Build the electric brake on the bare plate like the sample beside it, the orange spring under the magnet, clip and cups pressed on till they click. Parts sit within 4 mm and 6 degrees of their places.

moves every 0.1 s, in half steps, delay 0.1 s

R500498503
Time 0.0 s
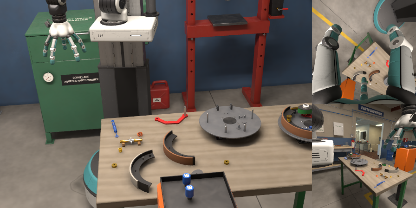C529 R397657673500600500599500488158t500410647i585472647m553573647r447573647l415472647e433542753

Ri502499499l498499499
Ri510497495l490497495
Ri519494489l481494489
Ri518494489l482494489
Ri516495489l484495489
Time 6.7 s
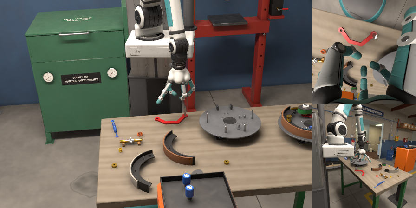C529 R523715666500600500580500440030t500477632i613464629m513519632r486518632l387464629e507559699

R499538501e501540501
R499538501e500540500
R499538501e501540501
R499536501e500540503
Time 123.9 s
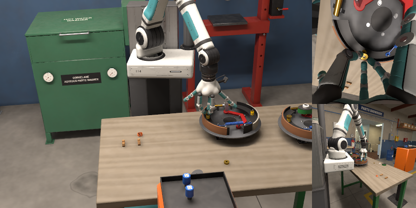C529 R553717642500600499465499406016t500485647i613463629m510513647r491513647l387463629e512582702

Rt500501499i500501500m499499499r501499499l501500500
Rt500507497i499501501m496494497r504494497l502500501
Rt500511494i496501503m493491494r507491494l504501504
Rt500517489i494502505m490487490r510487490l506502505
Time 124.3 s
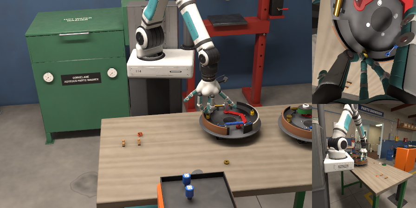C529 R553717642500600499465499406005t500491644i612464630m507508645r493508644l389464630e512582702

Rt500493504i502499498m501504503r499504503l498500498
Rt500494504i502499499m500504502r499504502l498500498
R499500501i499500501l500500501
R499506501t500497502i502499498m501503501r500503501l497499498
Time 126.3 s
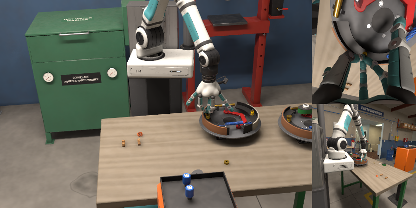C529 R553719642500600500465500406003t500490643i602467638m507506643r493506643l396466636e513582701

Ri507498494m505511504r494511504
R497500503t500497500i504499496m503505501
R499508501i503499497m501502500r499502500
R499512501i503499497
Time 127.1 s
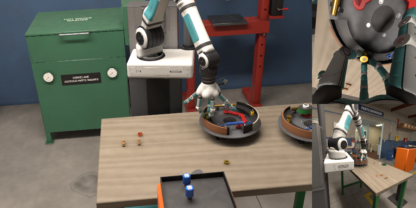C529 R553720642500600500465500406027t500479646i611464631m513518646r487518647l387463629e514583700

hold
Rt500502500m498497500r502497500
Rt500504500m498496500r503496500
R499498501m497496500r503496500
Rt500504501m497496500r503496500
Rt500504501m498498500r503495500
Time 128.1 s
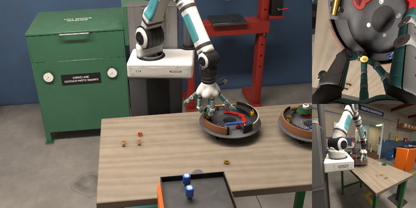C529 R552720642500600500465500406019t500482646i610464632m510514646r490514647l388464630e514583700

R499492501r501498499l503501503
R499490501
Ri499500501m499498500l503501503
Rl502501501
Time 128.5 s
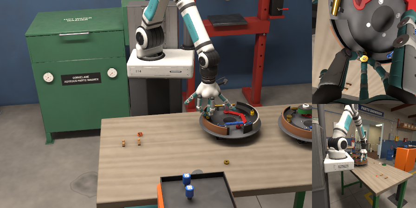C529 R553719642500600500465500406018t500482646i609465633m510514646r490513646l391464633e513582701

R497498503m499499500
hold
Rm499499499l502501502
hold
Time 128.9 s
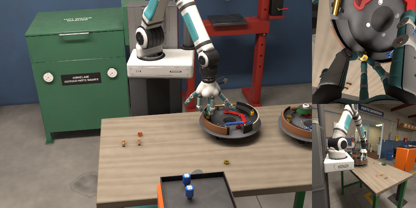C529 R553719642500600500465500406016t500483646i608465634m510513646r491513646l394465634e513582701

Rl501500501
R499498501t500499500m500500501r500501500l499500499
R499496501m501501500
R497494503t500499500m501501500r499501500
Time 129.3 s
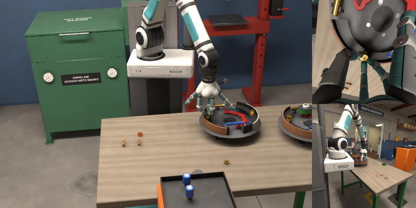C529 R553719642500600500465500406017t500483646i608465634m510513646r491513646l395466636e513582701

R499488501t500499500m501502500r499501500
R499478501t500495500i502499498m503504500r496504500l497499497
R501470487t500493500i503499497m504506500r495506500l495498496
R505466464t500494501i504499496l495498496
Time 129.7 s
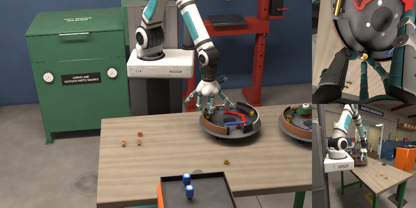C529 R553716642500600500465500406023t500480646i608465633m511516646r489515646l393465634e512581702

R514472434l496498497
R518486409500502500500r499502501
R521498394i503499498m501501501l499500499
R519504390
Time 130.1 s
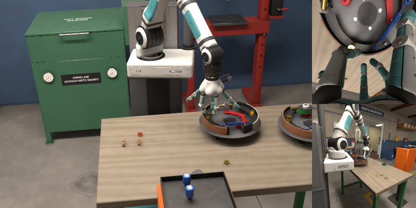C529 R556711626500600500464500407033t500475647i609465633m514520646r485520646l388463630e515587693

R520508391i504499496
R519512393l498499498
R521520397499502499500i502499498l497499497
R519532399
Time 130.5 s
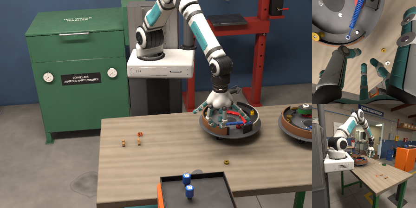C529 R561714602500600500464500407034t500475647i612464629m515520647r485520647l389464631e520600677

R517546410l499500498
R514558429
R509558454l498499498
R503552479l498499498
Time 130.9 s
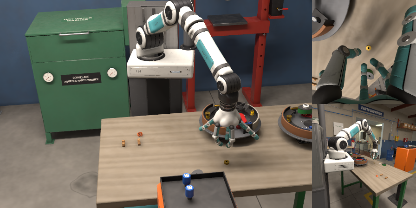C529 R564725584500600501463501407034t500475647i613463629m515520647r485520647l390465632e524618665

R500536494
R499522501l498499498
R499510501l497499497
hold
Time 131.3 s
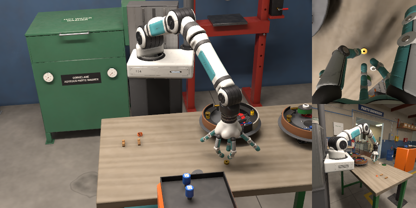C529 R565732582500600500463500407034t500475647i613463629m515520647r485520647l389464631e525622663

Rl499500498
R499498504
Rl498499498
Rl498499498
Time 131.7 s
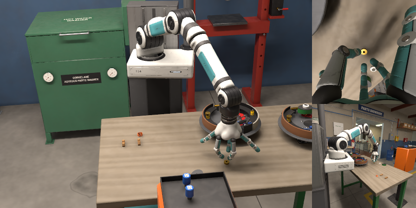C529 R565733582500600500463500407034t500475647i613463629m515520647r485520647l390464632e525621663

hold
R499500501l498500498
R499508501l497499497
R497518503
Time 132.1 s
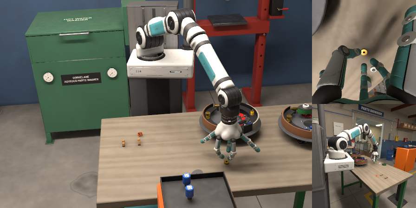C529 R565734582500600500463500407034t500475647i613463629m515520647r485520647l390464631e525622663

R497526503
R497528503
R497526503
R499518501500500500500
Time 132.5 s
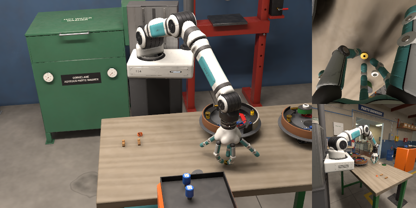C529 R565740582500600500463500407034t500475647i613463629m515520647r485520647l388463630e526625661

R499512501
R500506503
R499502504
hold
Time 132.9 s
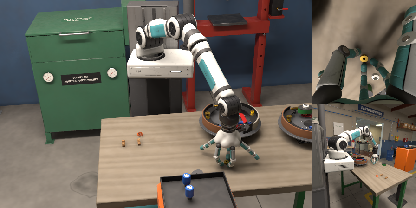C529 R565742582500600500463500407034t500475647i613463629m515520647r485520647l388463630e526627661

R497500503
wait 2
Rt500504500m498497500r502496500l499500499
Rt500506500m497496500r503495500
Rm497495500
Rt500506500m497495500r503495500
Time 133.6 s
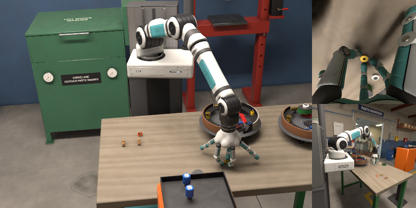C529 R565742582500600500463500407027t500479647i613463629m513518647r488517647l389464631e526627661

Rt500506500m497495500r503495500
Rt500506500m496495500r503495500
Rt500502499m499499499r501499499
Rt500505497i498501502m497496497r503496497l499500499
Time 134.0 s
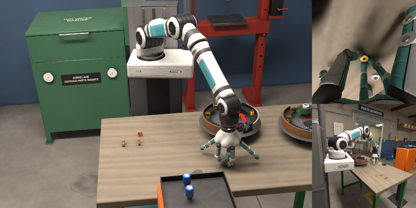C529 R565742582500600500463500407019t500483648i613463629m511514648r490514648l389464631e526626661

Rt500509494i494502505m495494495r505494495l502501502
Rt500511494m494492495r506492495l505502504
R499494501i494502505l507502505
R499484501i494502505l507502505
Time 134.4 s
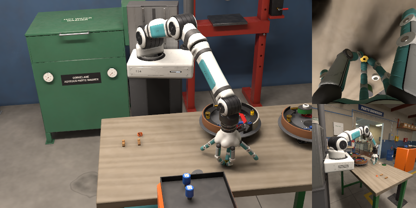C529 R565742582500600500463500407017t500484647i608465633m510514647r490513646l393466635e526627661

R500464506500502500500i494502505r505493496l506502504
R502444510t500507496i494502504m497494497r503495497l506502504
R512424525i494502504l507502504
R525412547i494502504l507502504
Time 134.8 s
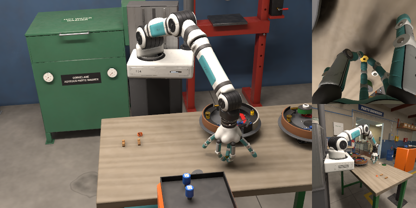C529 R566734583500600500463500407017t500484647i601467639m510514647r490513646l401468640e526619665

R540414569500502500500i493502504l507502504
R549428585500504500500i493502504l507502504
R554446595t500508496m496493496r504494497
R556458599501502501500t500509495i495502502m496492496r505494496
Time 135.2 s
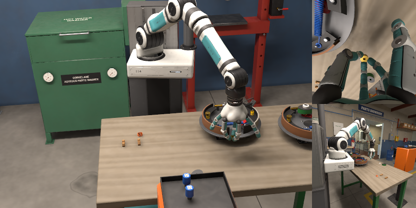C529 R575717599500600499461500408017t500484646i593470643m510514647r490513646l409470644e527604677

R559470602503504500500t500510495r505493496
R560476603501504499500
R560482603t500508496m496493496r503494497
R561486605500502500500t500507497m497494497r502495498
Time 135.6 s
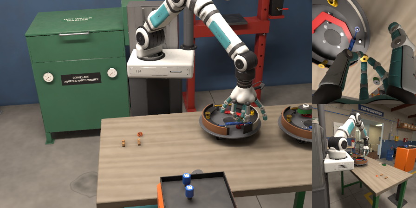C529 R588711620500600500459500409017t500484646i589471645m511514647r491513646l411471645e531596689

R557492601500504500500
R552494594t500507496
R540502575501502499500r503495497
R528512550
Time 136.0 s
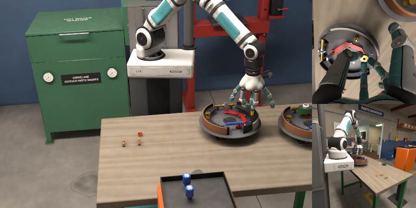C529 R600710641500600499457499410017t500484647i589471645m511514647r490513647l411471645e534593698

R514518529
R505516513
R500508503
hold
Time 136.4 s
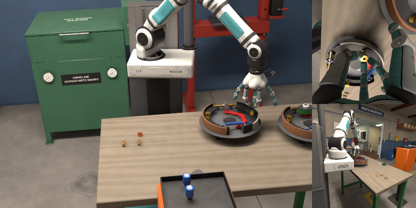C529 R604714646500600500457500410017t500484646i589471645m511514647r490513646l411471645e536594699

hold
hold
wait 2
R496504502498500496500
R494508503495500493500
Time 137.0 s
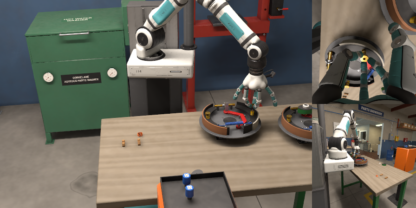C529 R604714646501600500457500410017t500484646i589471645m511514647r490513646l411471645e536594698

R494508503
R497508503
R499508501
R499506501
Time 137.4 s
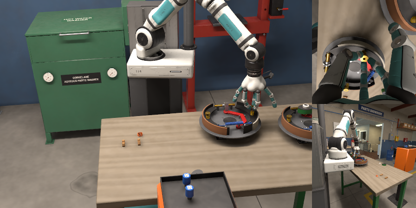C529 R603717646503600498457500410017t500484646i589471645m511514647r490513646l411471645e536594699

R499504501
R497506503
R497508503
R499508501
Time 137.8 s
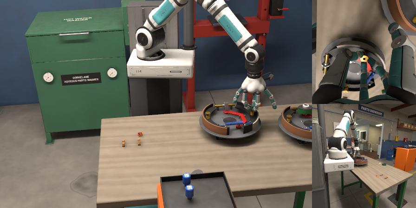C529 R603718646503600498457500410017t500484646i589471645m511514647r490513646l411471645e537595698

R499504501
R499502501
hold
hold
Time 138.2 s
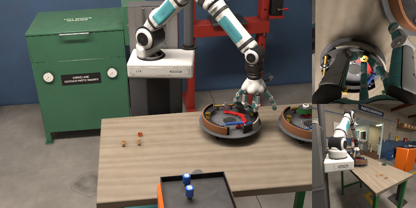C529 R603720646503600498457500410017t500484646i589471645m511514647r490513646l411471645e537595698

hold
Rt500504499m498497499r502498499
R497496503t500501500m500499500r500499500
Rt500499500m500501500r499500500
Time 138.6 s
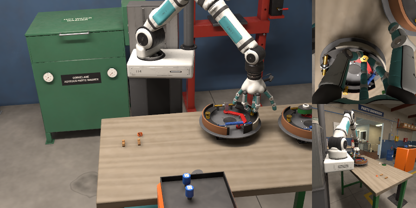C529 R603719646503600498457500410018t500483647i589471645m511514647r490514647l411471645e537595698

R499496501m501501499r499501499
Rt500499499r499501499
Ri502499499m501501500r499502500l498500499
Rt500497499m502502500r498503500
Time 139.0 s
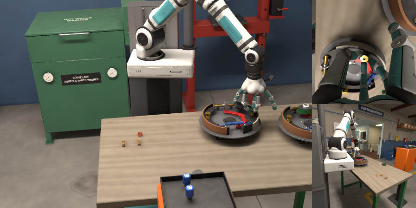C529 R603719646503600498457500410021t500481647i589471645m512515646r489515646l410471645e537595698

Rt500497500
Ri510497494l489496493
Ri516495491m500501500l487495492
Rl487495492
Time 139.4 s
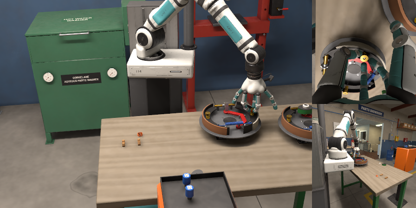C529 R603719646503600498457500410027t500479646i599468640m513517646r487517646l402468640e537595698

Ri511496492l488496491
Ri507498494l491497492
Ri504499497l495499496
R499494501l498499498
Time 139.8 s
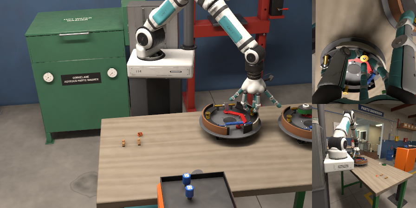C529 R603719646503600498457500410027t500479647i609465633m513517646r487517646l392465634e537595698

R499490501501502501500i504499496l497499498
R499488501502502504500l496499496
R499490501503500506500i502499498
R499492501
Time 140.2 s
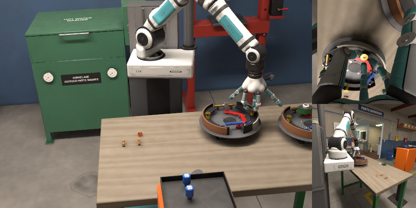C529 R603717646501600499456500410027t500479647i612464629m513517646r487517646l389464631e537595698

hold
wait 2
Rt500502500m499499500r501499500
Rt500505500m497496500r503497500
R499498501
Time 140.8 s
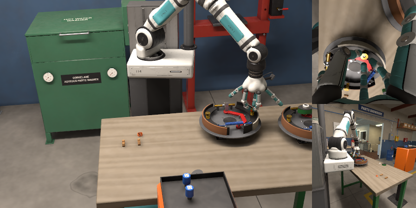C529 R603717646500600500456500410025t500480647i613463629m512517646r487517646l388464629e537595698

Rt500505500m497496500r503497500
Rt500504500m497496500r503496500
hold
Rt500503499m498498499r501498499
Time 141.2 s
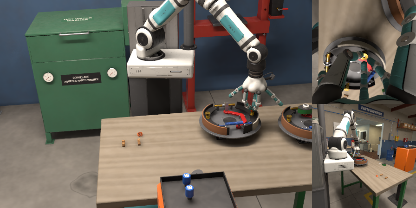C529 R603717646500600500456500410014t500486647i613463629m509512647r491513647l388464629e537595698

Rt500509495i496501503m495493496r504493496l504501503
Rt500501500i500500499m499499500r500499500l499500500
Rt500504498i498501502m497496498r503496498l501500502
R499500501t500507496i496501503m495494496r505494496l504501503
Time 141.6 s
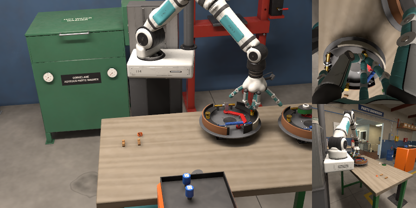C529 R603717646500600500456500410006t500490645i611464631m507509646r492509645l388464630e537595698

R499504501t500497502i502499499m501502501r500501501l499500499
R499510501
R499514501
R497522503t500495502m502505502r500504502l498499498
